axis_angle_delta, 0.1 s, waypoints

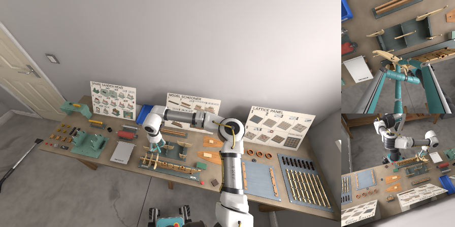R 508 61 182, 4 0 -100, -90 -44 -3, 32, tips 0 53 154, 6 3 198, -6 3 198. Camera 108 -9 1034, 62 -4 -78, -6 -100 0

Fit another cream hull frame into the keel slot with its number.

position: -3.3 -0.8 0.0; rotation: 0.00 0.01 -1.00 12.5; gripper: 2.8; thumb: 0.0 0.0 0.0; index: -1.0 -0.2 -0.3; middle: 1.0 -0.1 -0.3
